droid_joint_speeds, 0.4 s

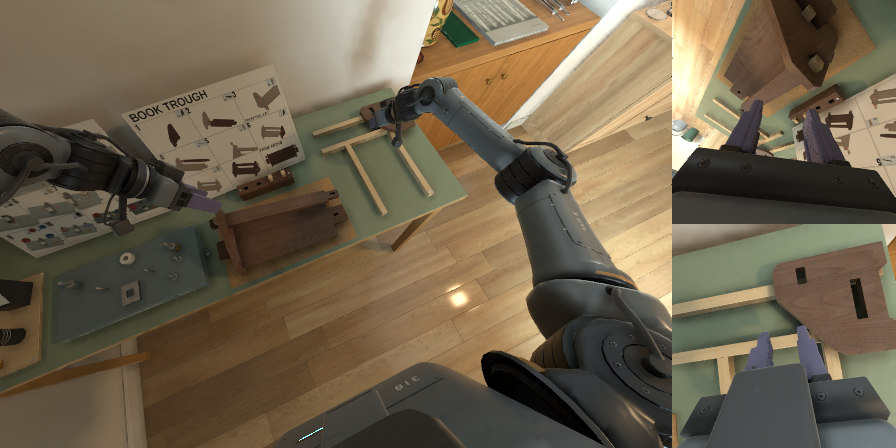R joints 62 44 -61 60 -48 -22 85, 732 -401 83, 60 1 -80, 0 -100 -1, 33. L joints 102 42 -97 91 -72 25 88, 541 162 243, -1 -41 -91, 84 50 -23, 50. Torso joints 416. Base. Camera 211 -19 703, 33 -14 -93, -39 -92 0

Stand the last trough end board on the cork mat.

[0.00, -0.02, 0.00, 0.00, 0.01, -0.01, 0.01, 0.65, 0.01, 0.02, -0.01, 0.00, -0.02, 0.01, -0.03, 0.47, 0.000, 0.000, -0.211, -0.001]
